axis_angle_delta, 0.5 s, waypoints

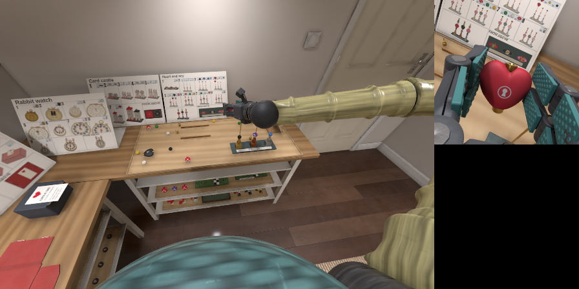R 722 -152 276, 88 24 -42, 26 -97 0, 52. Base. Head -7 45. Camera 131 -11 650, 70 -9 -71, -12 -99 0

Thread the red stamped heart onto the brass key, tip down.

position: -1.1 -4.7 -0.1; rotation: 0.14 -0.90 -0.41 30.4; gripper: 4.6
base: 0.0 0.0 0.0
